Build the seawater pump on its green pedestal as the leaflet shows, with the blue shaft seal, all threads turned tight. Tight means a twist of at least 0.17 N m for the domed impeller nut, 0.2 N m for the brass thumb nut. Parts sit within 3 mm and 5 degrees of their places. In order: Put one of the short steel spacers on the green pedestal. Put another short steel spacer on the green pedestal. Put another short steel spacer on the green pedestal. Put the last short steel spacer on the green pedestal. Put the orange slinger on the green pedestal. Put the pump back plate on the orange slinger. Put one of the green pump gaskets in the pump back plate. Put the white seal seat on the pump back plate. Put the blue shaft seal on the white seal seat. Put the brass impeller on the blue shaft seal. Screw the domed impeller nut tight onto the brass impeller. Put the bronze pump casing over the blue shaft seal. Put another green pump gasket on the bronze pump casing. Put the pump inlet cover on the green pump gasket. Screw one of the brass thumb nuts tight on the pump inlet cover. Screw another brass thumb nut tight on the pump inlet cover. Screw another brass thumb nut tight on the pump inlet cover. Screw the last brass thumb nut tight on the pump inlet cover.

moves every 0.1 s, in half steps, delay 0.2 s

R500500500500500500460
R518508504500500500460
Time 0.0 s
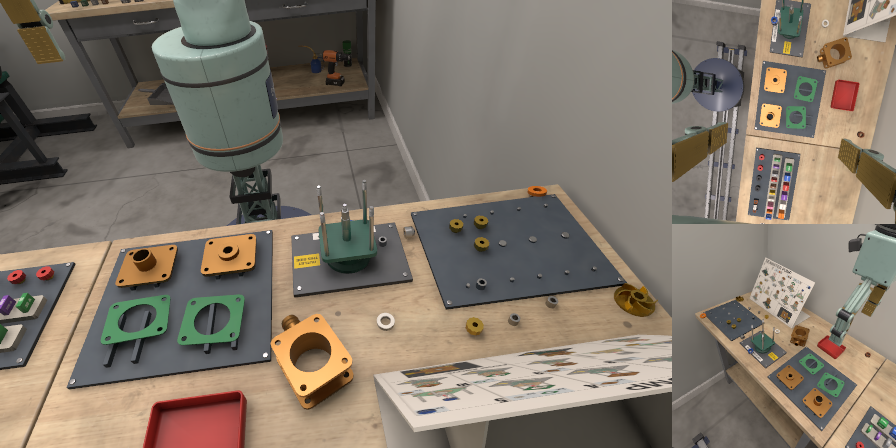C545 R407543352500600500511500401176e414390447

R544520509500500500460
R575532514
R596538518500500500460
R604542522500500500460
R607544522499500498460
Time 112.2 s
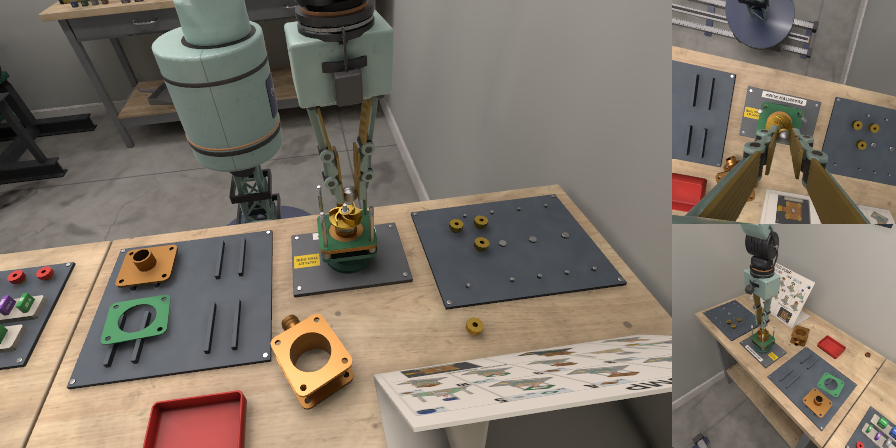C545 R497597368502600500598498518023e467413422

hold
hold
hold
R500504497
R500510497
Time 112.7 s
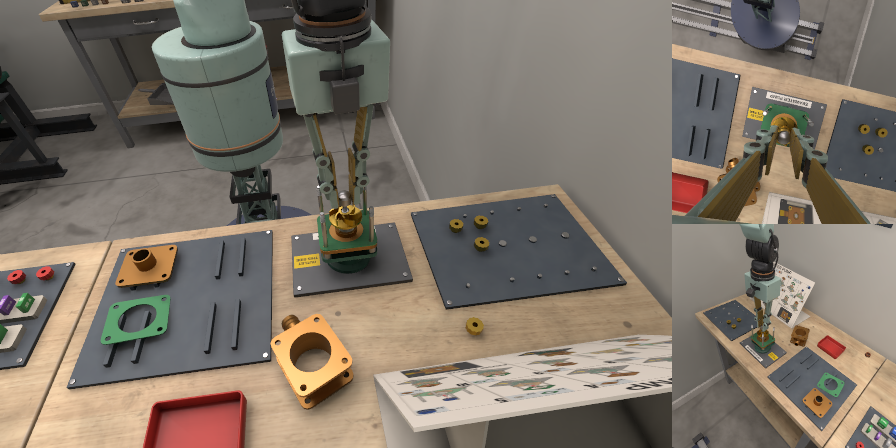C545 R497599368500600500598500519023e468414422

R499512498
R500512500
R500510500
R500510500
R500506500
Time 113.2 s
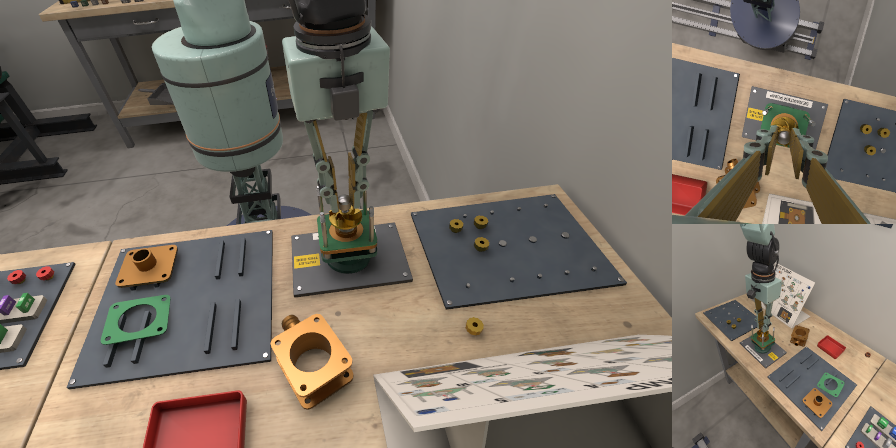C545 R497602367500600500598500519023e469415420

R500500500
hold
hold
hold
hold
hold
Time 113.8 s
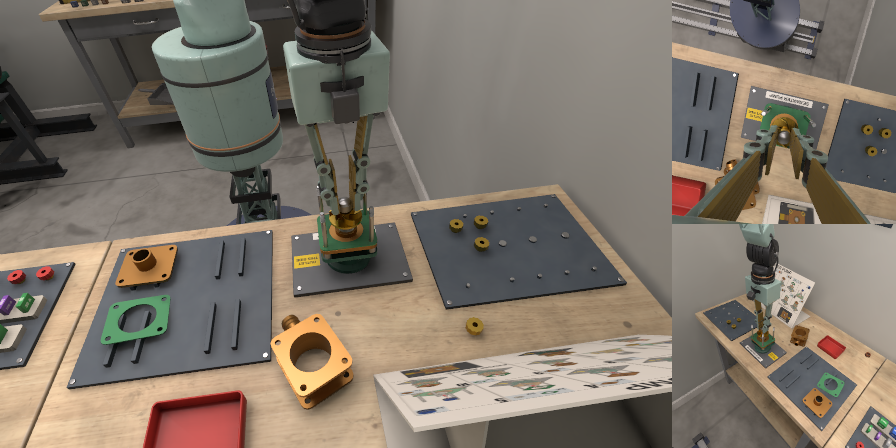C545 R497602367500600500598500519023e469416420

R500500500500534500500
R500500500500568500500
R500500500500582500500
R500500500500582500500
R500500500500582500510
R500500500500558500507
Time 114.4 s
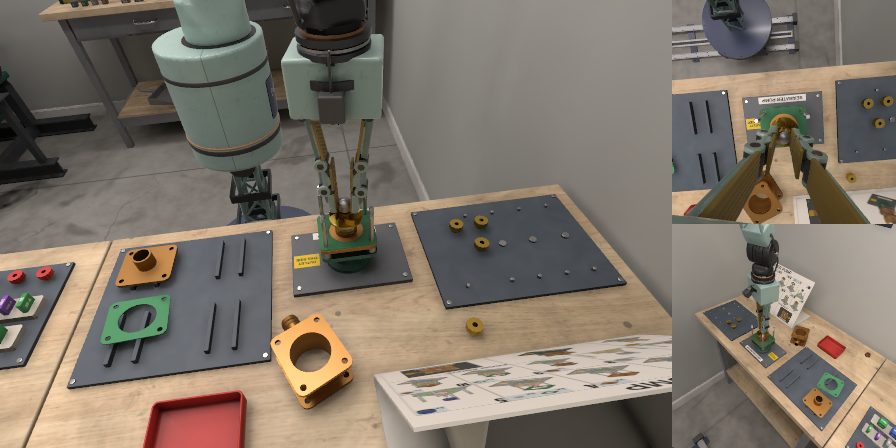C545 R497602367500600500594500466023e469416420

hold
hold
R499500498
R496502485
R495502474
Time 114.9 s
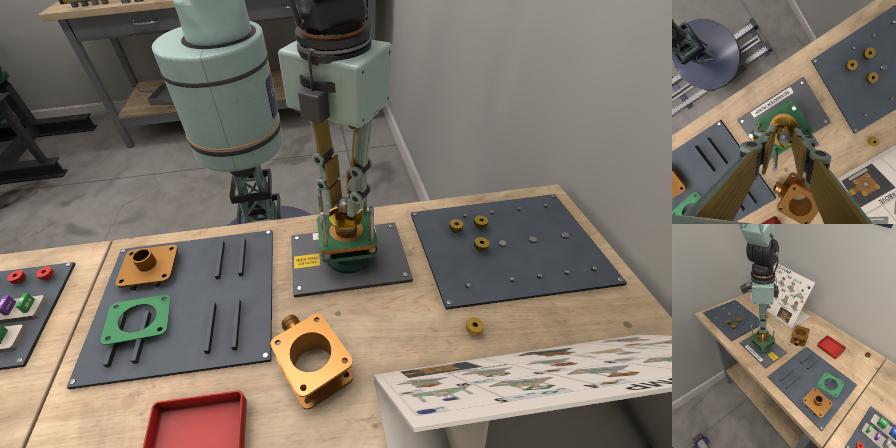C545 R497602367500600500582500443030e469416420

R508502494
R527500530499500498500
R524500542
R499500528
R474500492
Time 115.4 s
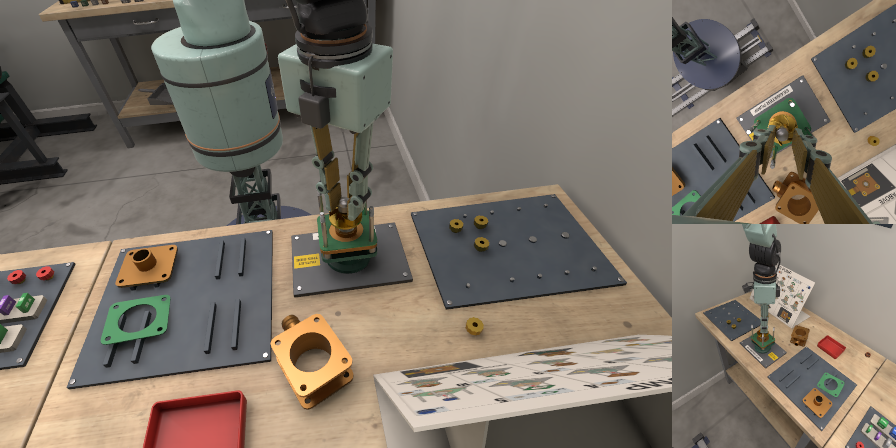C545 R499603369500600500582500443031e471416421

R462500463
R476502458
R502500473
R528500507
R538500537
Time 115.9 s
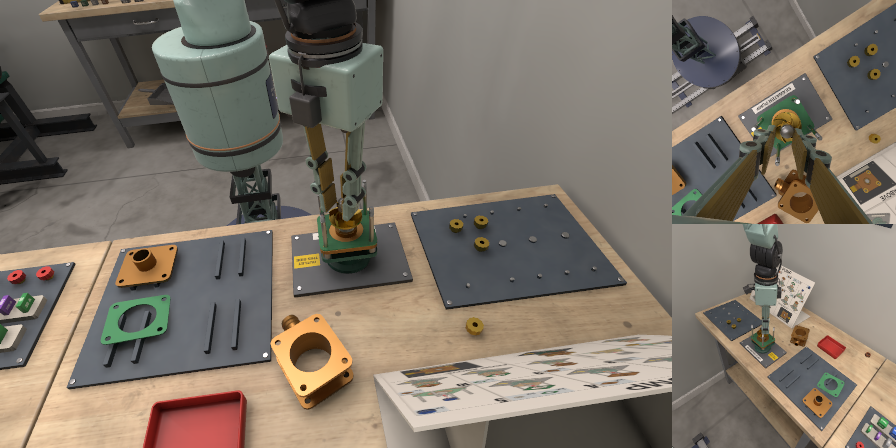C545 R494603364501600500582500443030e467417418

R524500542
R499500528
R474500495
R462500463
R478500457
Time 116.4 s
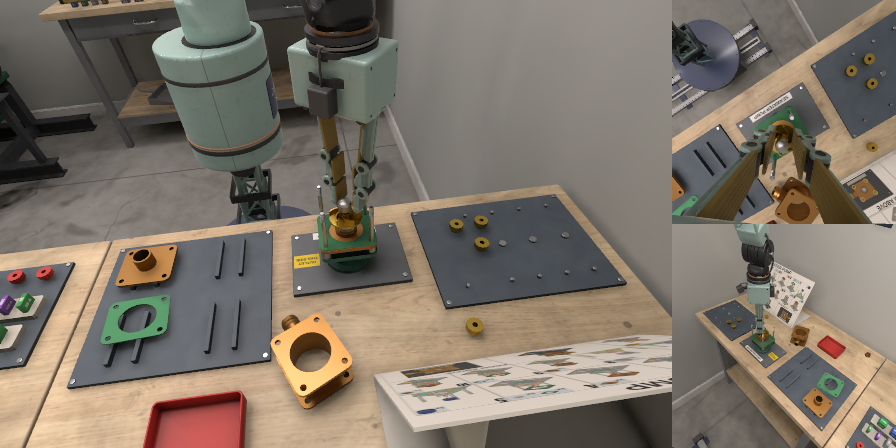C545 R497603370500600499582499443031e470415421

R501500472
R526500505
R536502538
R524500542
R499500528
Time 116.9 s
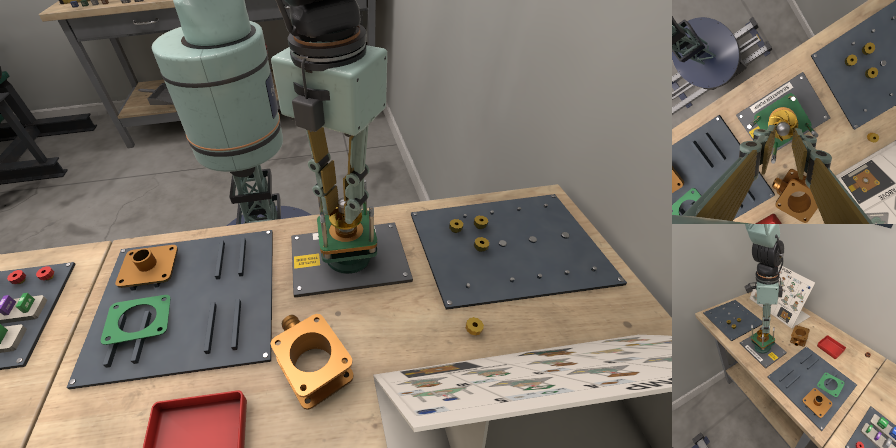C545 R497603366500600501582501443031e470416419

R474500492
R464500465
R477500460
R501500472
R526500505
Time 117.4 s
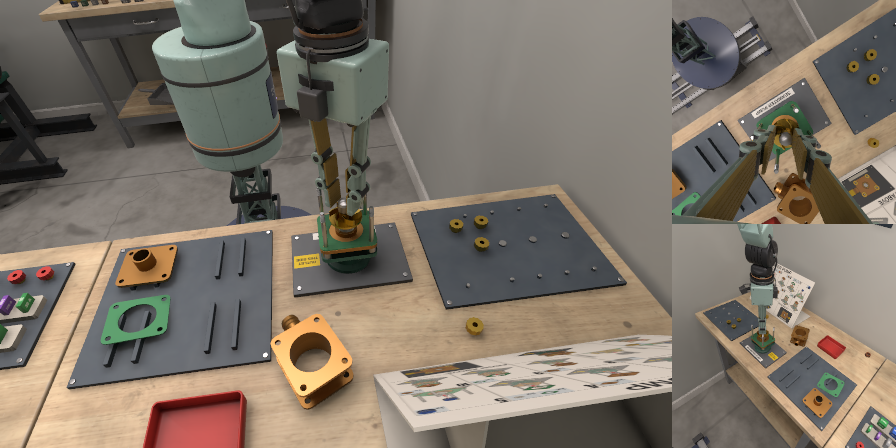C545 R495603366500600500582499443031e467416418

R538502537
R524500542
R499500528
R474500495
R464500465
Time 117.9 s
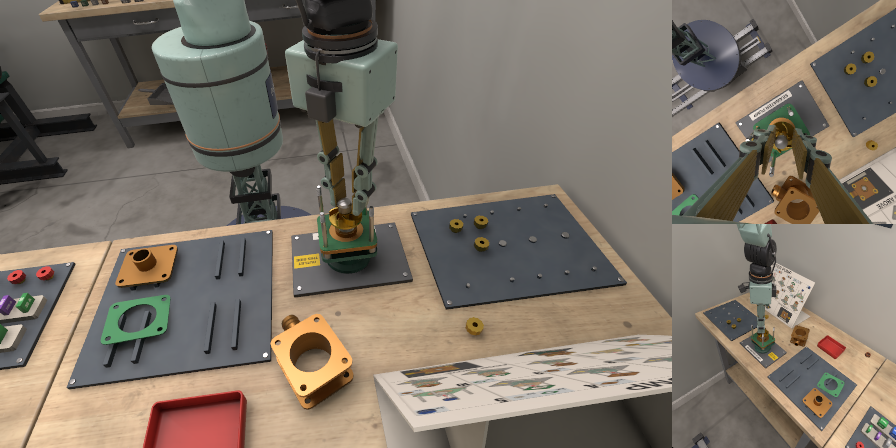C545 R499603370500600500582500443030e471415421

R478500457
R501500472
R526500505
R536500538
R524500542
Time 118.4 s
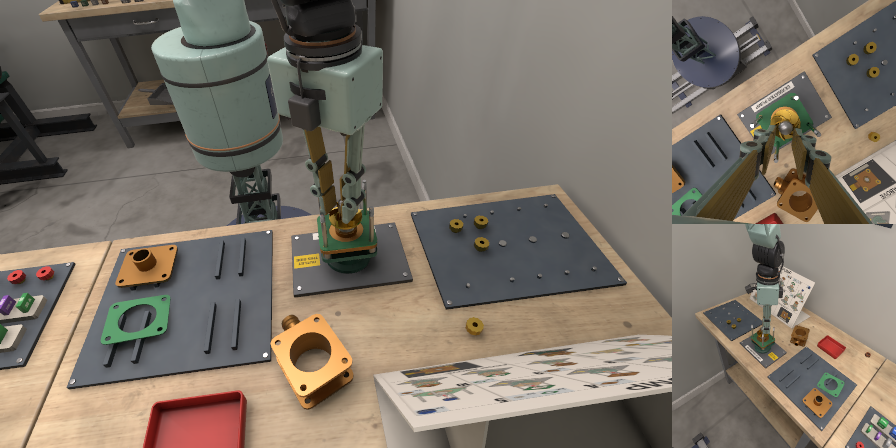C545 R496603364501600501582500443031e469417418

R500500527
R474500492
R462500463
R477500460
R502500473
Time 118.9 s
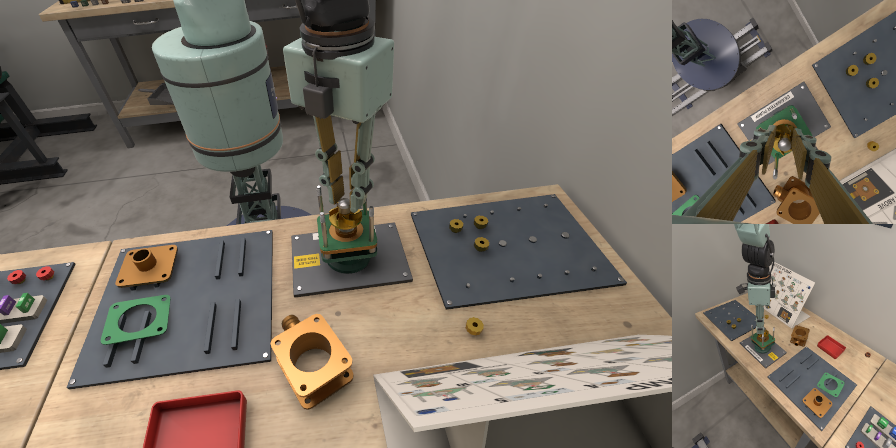C545 R497603368500600499582499443031e468415420

R526500505
R535502536
R524500542
R502500529
R475500494
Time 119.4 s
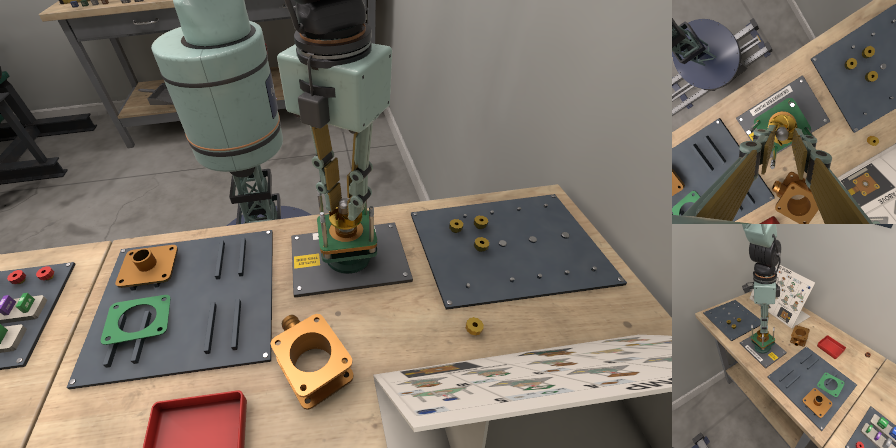C545 R499603370500600500582500443030e471416421

R462500463
R476500458
R501500472
R526500505
R538502537
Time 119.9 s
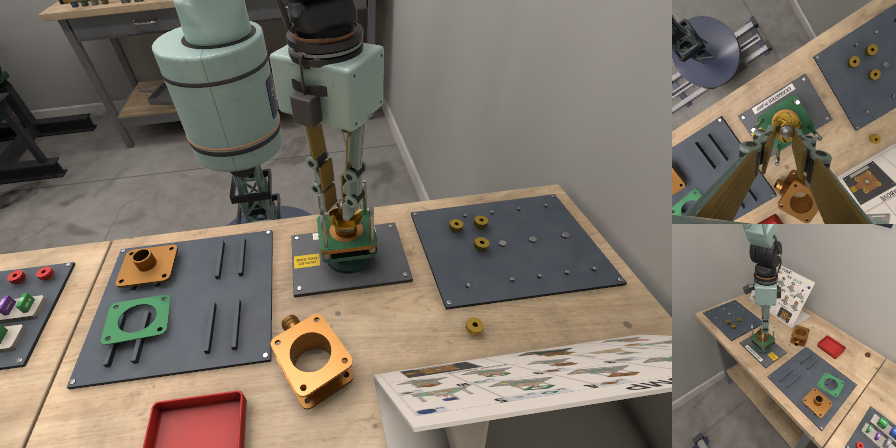C545 R495603364501600500582500443030e468417418

R524500542
R499500528
R472500493
R462500463
R478500457
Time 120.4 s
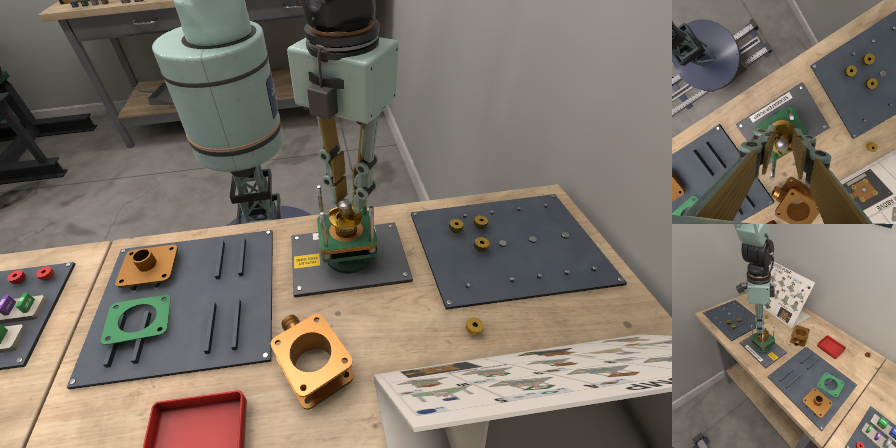C545 R497603370500600499582499443031e470415421

R502500473
R525500506
R536502538
R524500542
R502500529
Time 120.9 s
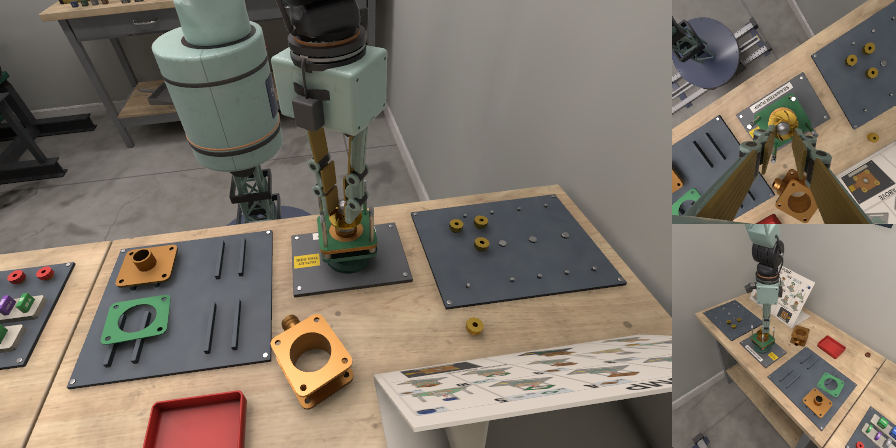C545 R498603367500600500582500443031e470416419

R474500495
R462500463
R478500457
R501500472
R526500505
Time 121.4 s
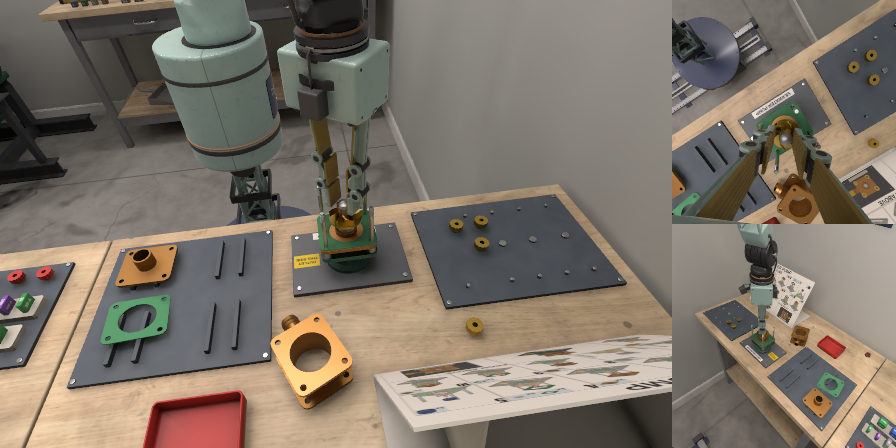C545 R495603366500600500582499443031e468416418

R536500538
R525500544
R500500530
R474500492
R462500463
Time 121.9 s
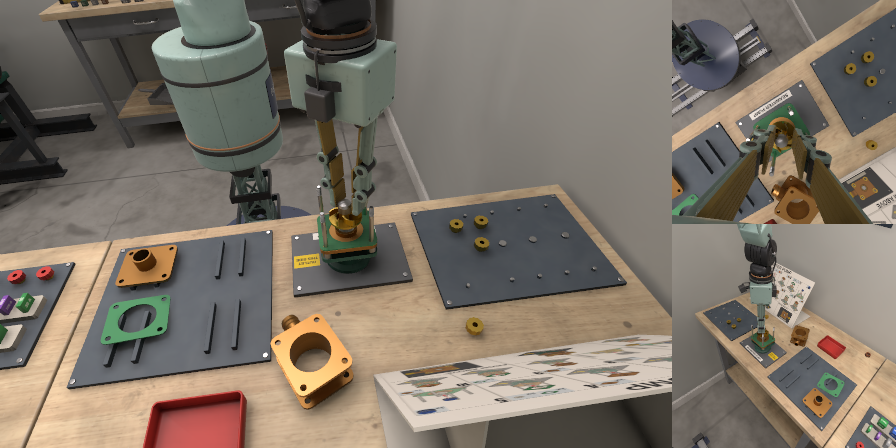C545 R499603370500600499582500443030e471415422

R478502457
R499502468
R512500486
hold
hold
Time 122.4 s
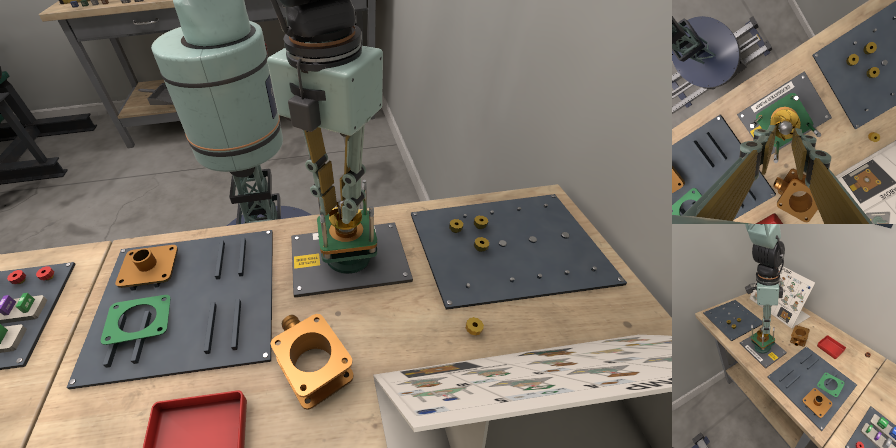C545 R495603363500600501582500443031e468417417

R521500522
R533500540
R519500528
R493500500500502500481
R483500488
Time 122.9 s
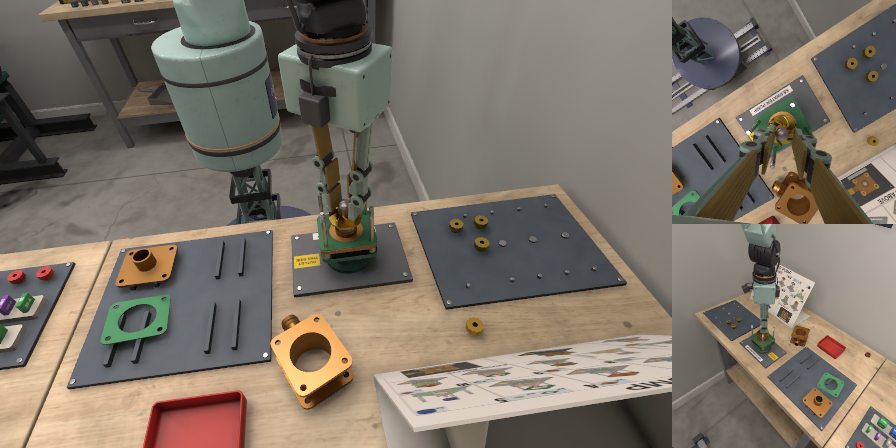C545 R499603369500600500582500443031e471416420

hold
hold
R500498500500506500500
R500500500500534500500
R500500500500564500500
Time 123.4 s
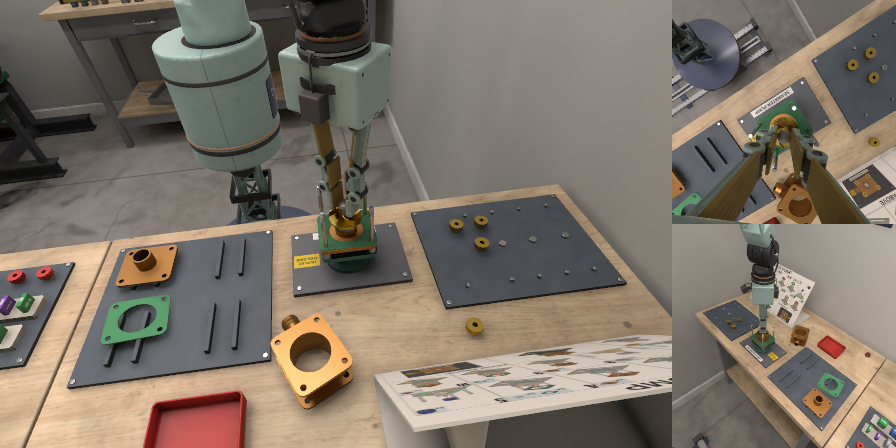C545 R497603367500600500582500443023e469416419

R500502500500580500500
R500504500500584500500
R500504500500584500500
R502504499500584500500
R502504499500584500500
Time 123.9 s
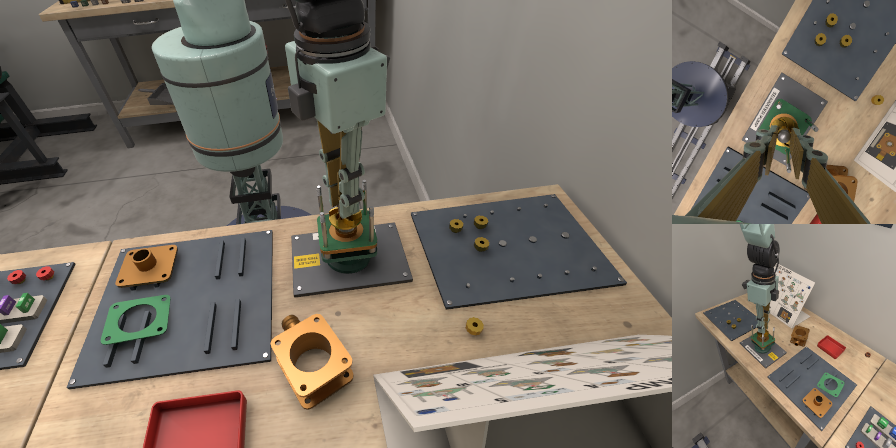C545 R497603367500600500535500406023e469416419

R502504499500586500500
R502502499500586500500
R502502499500586500500
R500502497500576500500
R499502498500544500500
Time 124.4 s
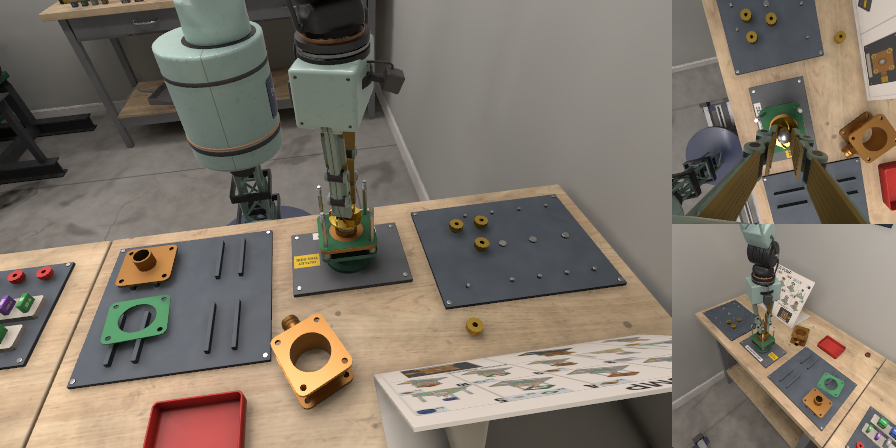C545 R497603367500600500460500408023e470416419

R499500498500516500500
hold
hold
R499500498498534501500
R499500498498566501500
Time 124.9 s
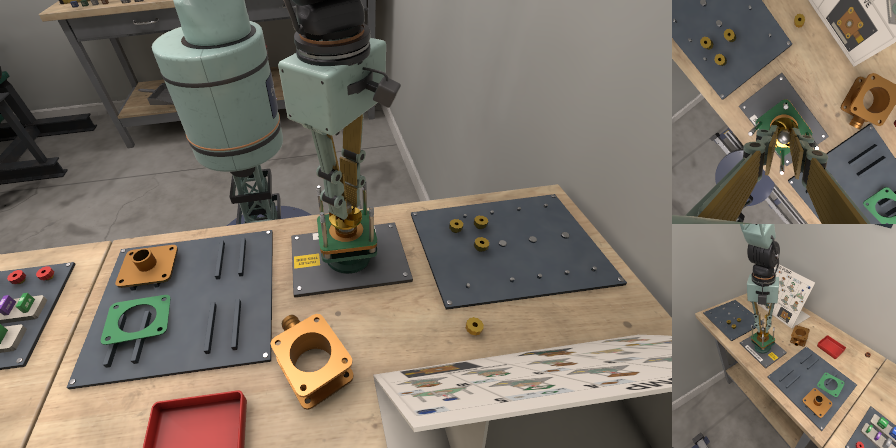C545 R497603367500600501436501423023e469416419

R500500497500584500500
R500500497502584499500
R499500498500584500510
R498500501498564501500
R498500501498530501500
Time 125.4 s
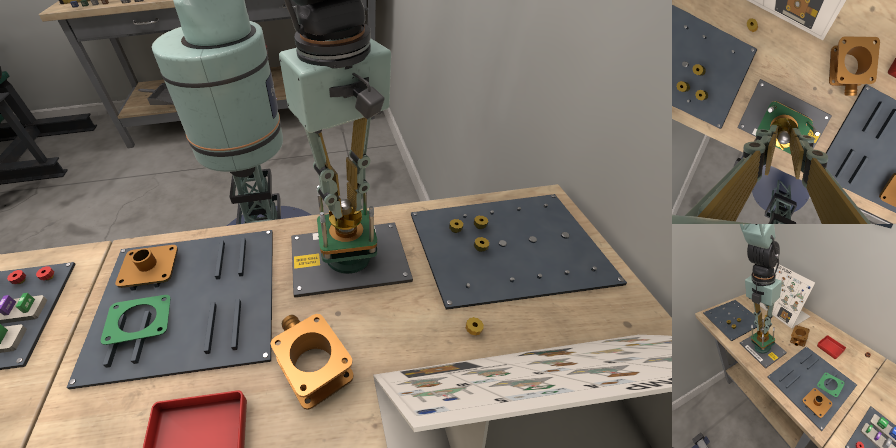C545 R497603367501600501404501473023e469417419

hold
R502500499500500500500
R502486499
R500464500
R499450498500506500500
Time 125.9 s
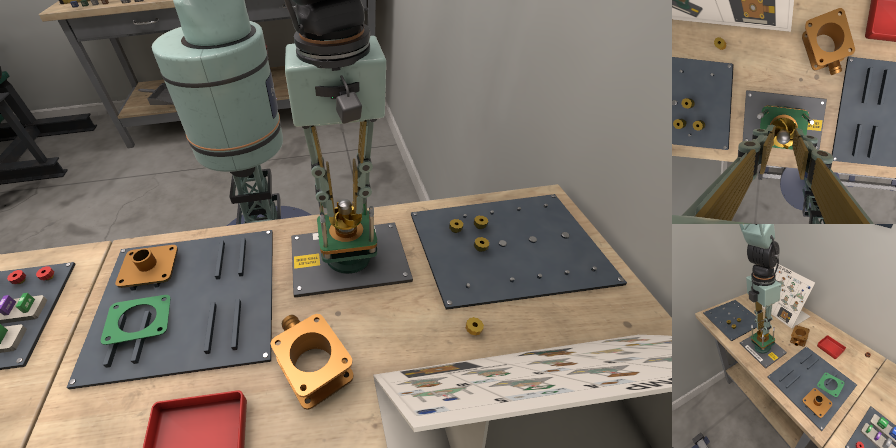C545 R497603367500600500400500494034e469416419

R497456492500518500540
R494472479500528500540
R489480466500532500540
R484490449500534500540
R481498434501536502540
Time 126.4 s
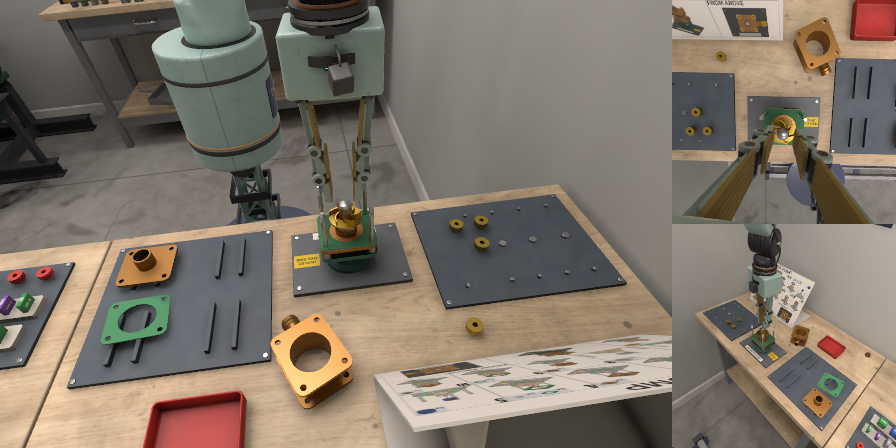C545 R496593364500600500400500508043e465411424

R477506422500536500540
R475510414500536500540
R473518410500536500528
R473526408497536500500
R473534408496536501500
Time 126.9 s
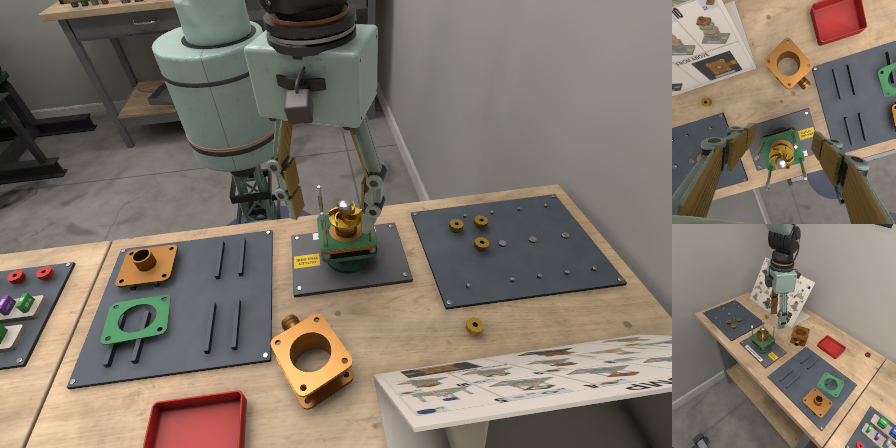C545 R491594345500600501408500540114e461419412

R473538410496536501500
R476546415496536501500
R478552427496536501500
R482558439496534501500
R487564452496534501500
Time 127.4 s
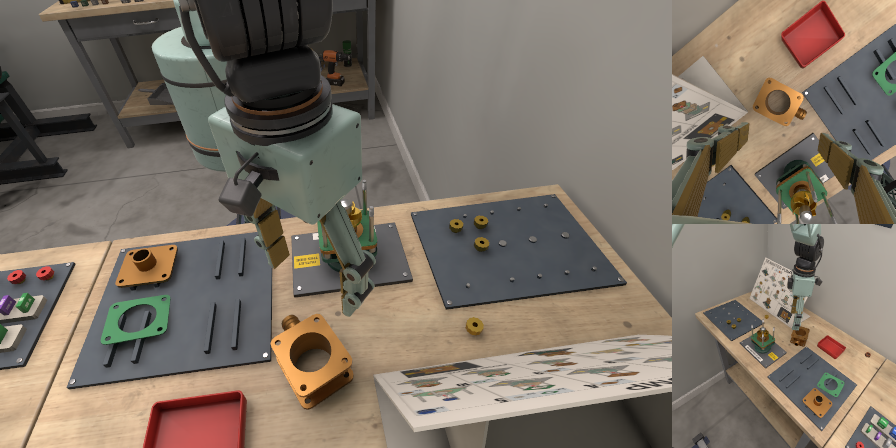C545 R483605321500600502429499570120e458434396

R492562469494530499500
R496554485494522499500
R499538496494512499500
hold
hold
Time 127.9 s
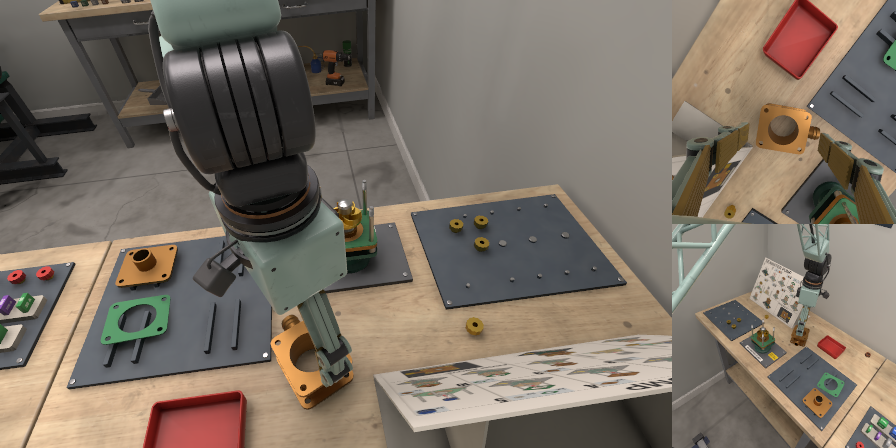C545 R481618313500600501446499584120e458445387

R500498500498500501500
hold
hold
R500502500
R501516502
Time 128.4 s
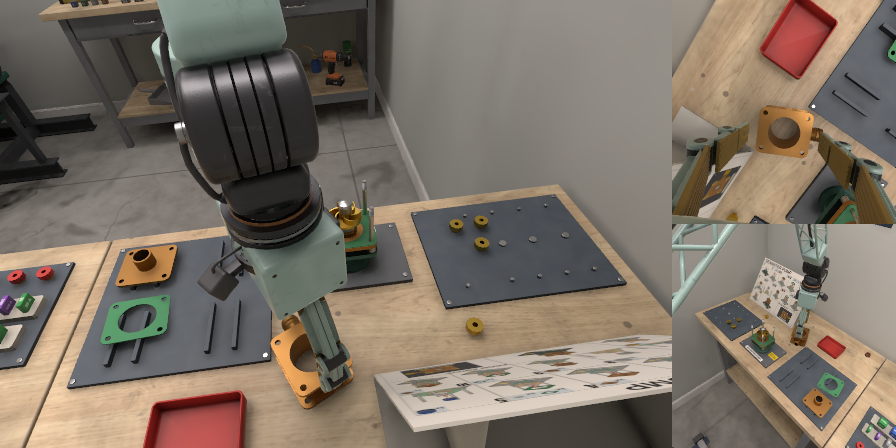C545 R481619313500600500447500585120e459445387

R501532502
R501534502
R500524500
R500514500
R500512500
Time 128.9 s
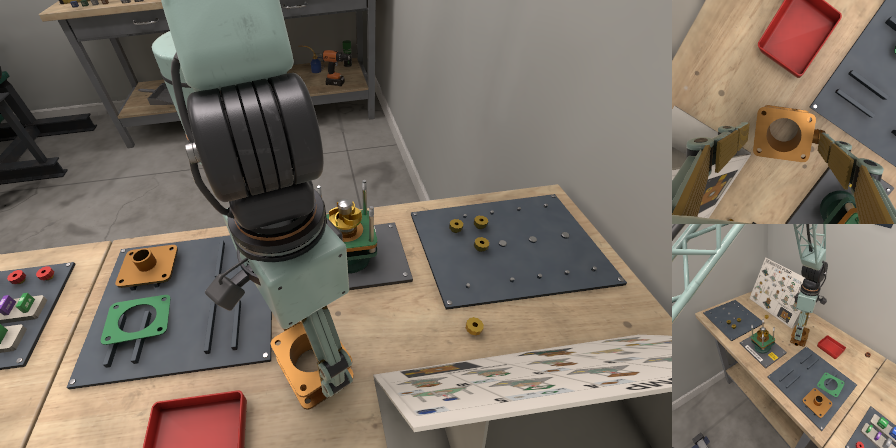C545 R482625314500600500447500585120e460449385

hold
hold
R500500500500500500471
hold
hold
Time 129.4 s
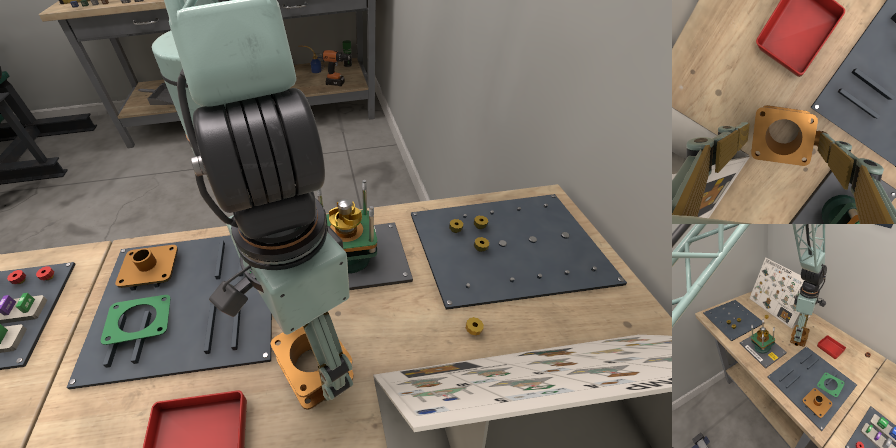C545 R482627314500600500447500585120e460450384

hold
hold
hold
hold
hold
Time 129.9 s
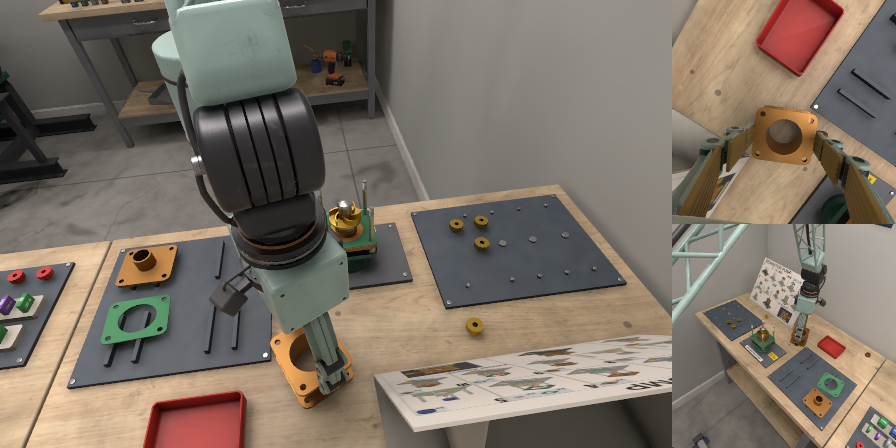C545 R482627314500600500447499585102e460450384

R499476498
R500446500499496498500
R501410504500488500500
R503386510500480500500
R507384522501474502500
R511388534501470502500
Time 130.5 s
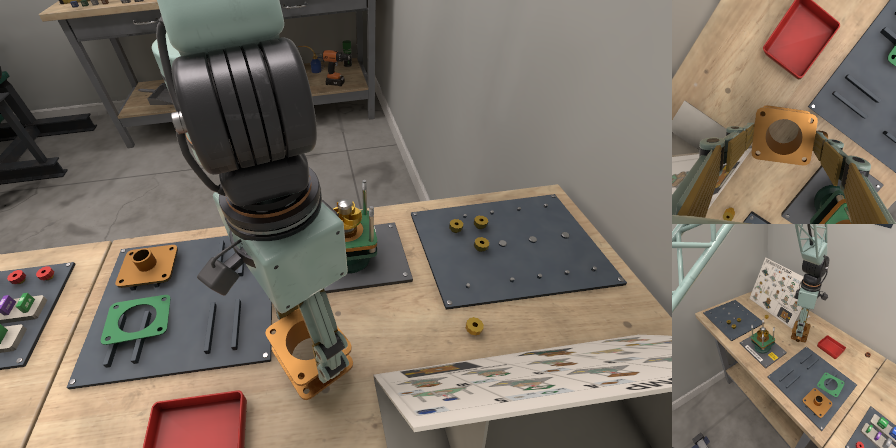C545 R482612315501600499440501580102e458440391

R515400546501468502500
R517408560503468500500
R521418572503466500500
R523432580503464500500
R526446588504464502500
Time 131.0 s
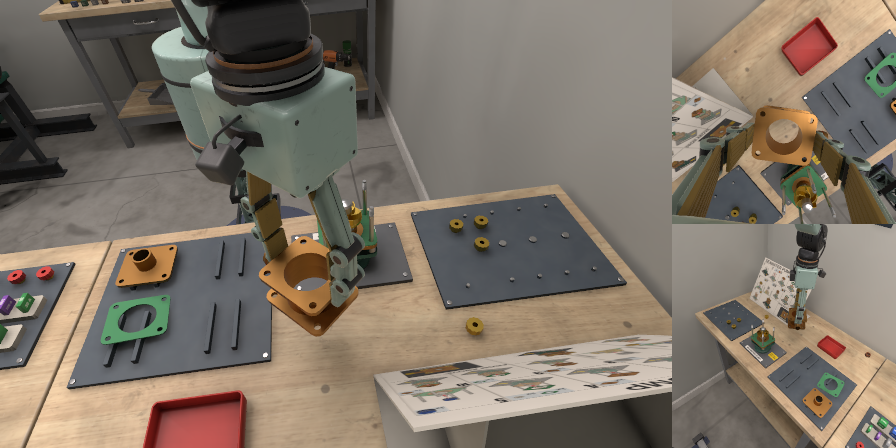C545 R486588328501600499420501560102e457421408

R527456592504464502500
R527468592503464500500
R524478589503464500500
R522488583506464501500
R523496578506464501500
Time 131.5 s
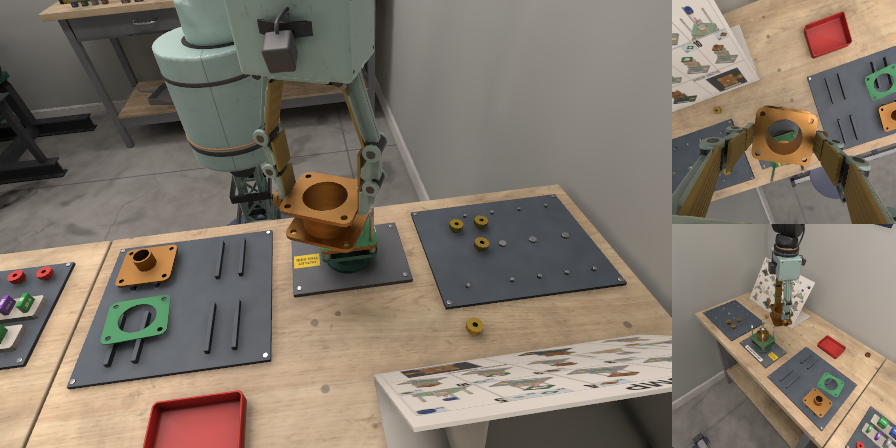C545 R492579351501600498405502530102e459408426

R520504563504464502500
R515508554503464500500
R510512537503466500500
R506512521503472500500
R503506510503482500500
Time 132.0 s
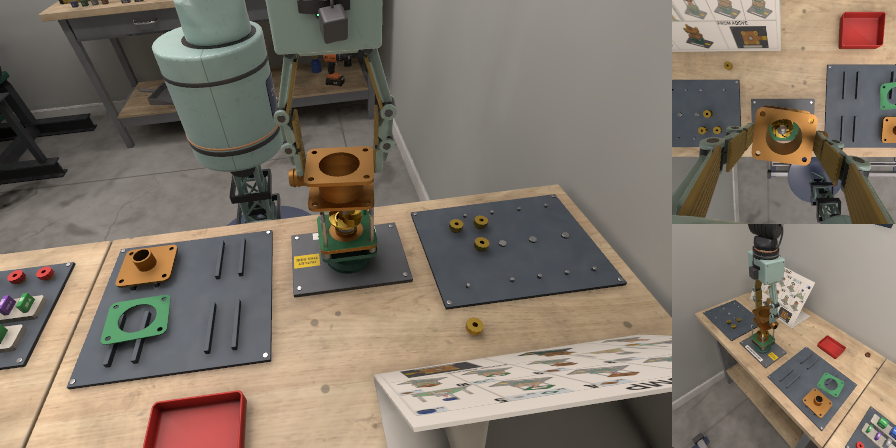C545 R496582367501600499400501495102e462404432

hold
R500494500
hold
hold
R500502500500500503500
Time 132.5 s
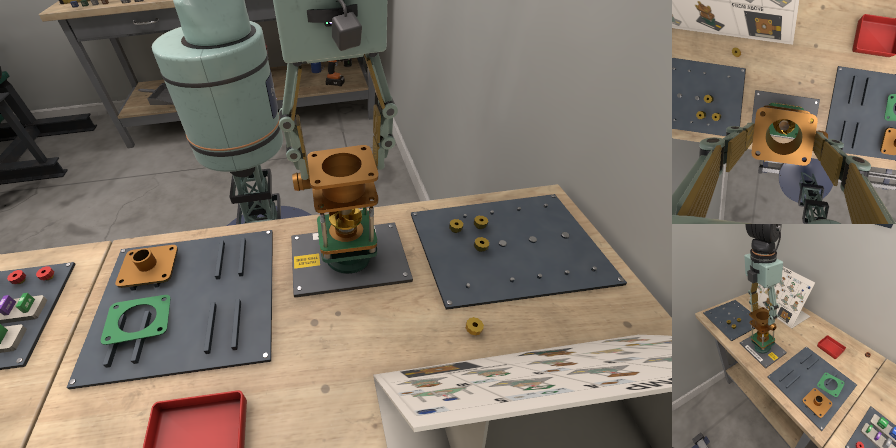C545 R497583368501600500401501490102e463405431

R500510500
R500516500
R500516500
R500524500
R500536500
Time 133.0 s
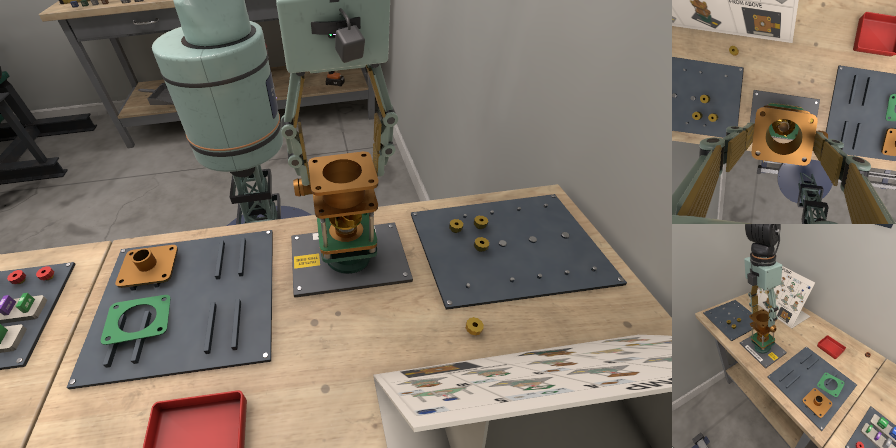C545 R497588367500600500401500490102e464407429

R500548500
R498552501
R498550501
R500544500
R501528502
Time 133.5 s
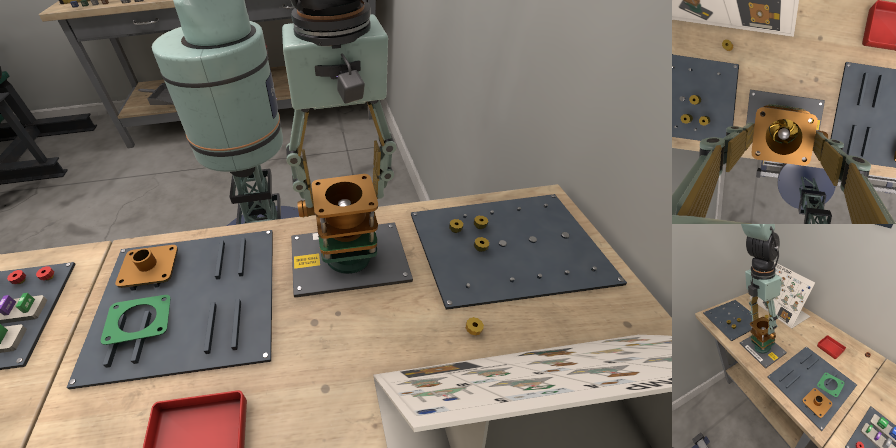C545 R497602367500600500401500490102e469414421

R500514500
R500500500
hold
hold
R500500500499500498510
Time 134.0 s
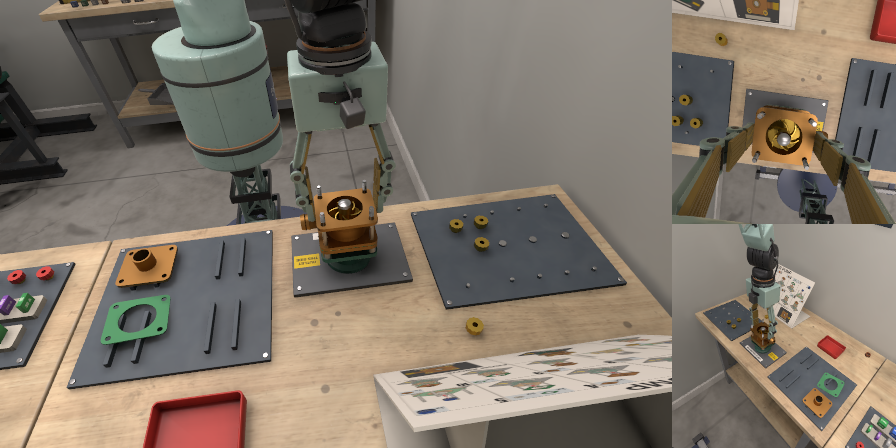C545 R497606367500600500400500490102e470418418

R500500500499500498509
hold
R500500500502500499500
hold
hold
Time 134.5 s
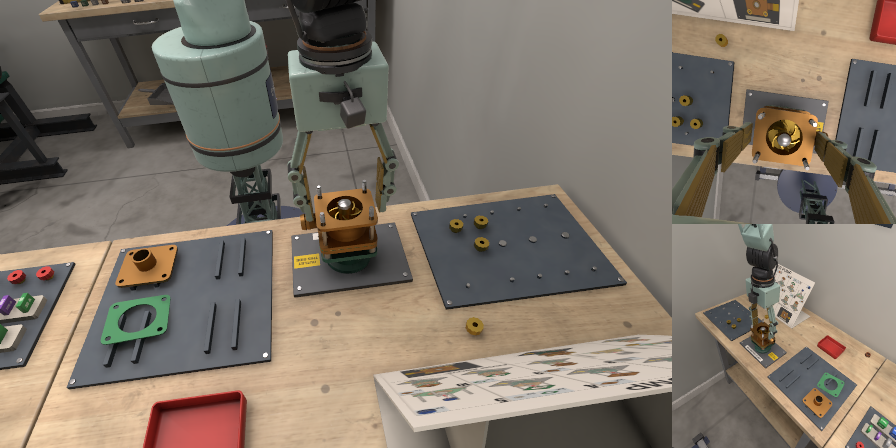C545 R497605367500600500400500490111e470418418

R500486500
R498460501
R488438497498498501509
R470436490497496502500
R443452480497496502500
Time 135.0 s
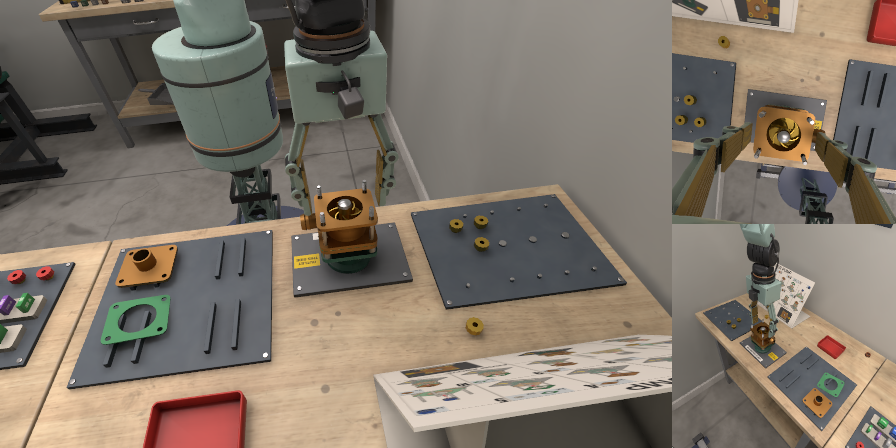C545 R495597367500600499401500489113e467413422

R415472474497496502500
R399492468495496504500
R395508466496496505500
R395518466496496505500
R395524466
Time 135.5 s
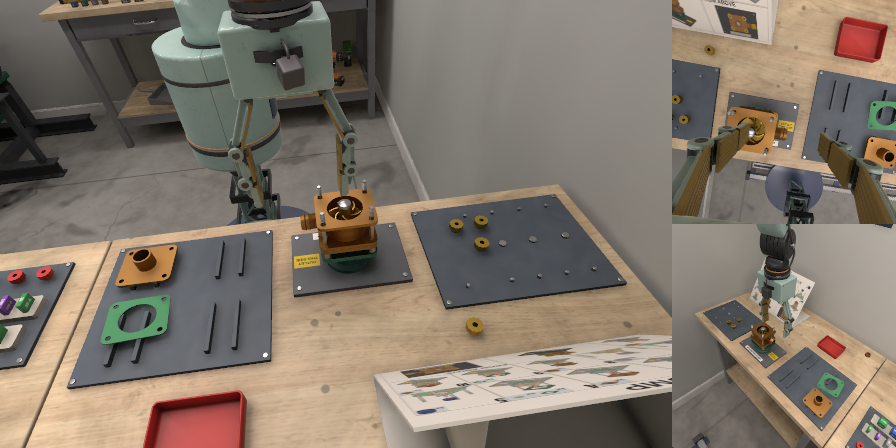C545 R475592360499600496401498486120e454408423

R396530468496498505500
R398534467496496505500
R398538467495496506500
R398540467
R402542469496498505500
